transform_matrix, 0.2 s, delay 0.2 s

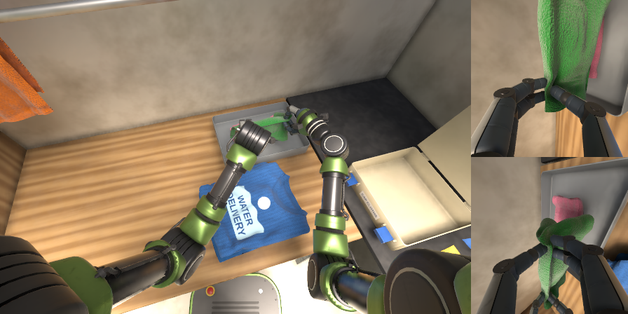R 674 -194 222, 67 34 -66, -58 -30 -75, 3, tips 0 -11 143, 12 10 145, -12 9 145. L 629 -34 223, 89 7 -45, -45 -3 -89, 3, tips 0 10 142, 12 -11 144, -12 -9 144. Base. Head 0 57. Camera 104 -3 860, 54 0 -84, 0 -100 0
right matrix: 0.456 -0.584 0.672 0.674 -0.890 -0.302 0.342 -0.194 0.003 -0.754 -0.657 0.222; gripper: 0.003; thumb: 0.000 -0.011 0.143; index: 0.012 0.010 0.145; middle: -0.012 0.009 0.145
left matrix: 0.074 -0.454 0.888 0.629 -0.997 -0.032 0.067 -0.034 -0.001 -0.891 -0.455 0.223; gripper: 0.003; thumb: 0.000 0.010 0.142; index: 0.012 -0.011 0.144; middle: -0.012 -0.009 0.144
base: 0.000 0.000 0.000
head: 0.001 1.001

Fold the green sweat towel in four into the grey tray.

right matrix: 0.455 -0.584 0.672 0.673 -0.890 -0.302 0.341 -0.192 0.003 -0.754 -0.657 0.222; gripper: 0.000; thumb: 0.000 0.007 0.134; index: 0.012 -0.003 0.139; middle: -0.012 -0.004 0.139
left matrix: 0.073 -0.454 0.888 0.629 -0.997 -0.032 0.066 -0.033 -0.001 -0.890 -0.455 0.223; gripper: 0.000; thumb: 0.000 -0.006 0.134; index: 0.012 0.001 0.140; middle: -0.012 0.002 0.139
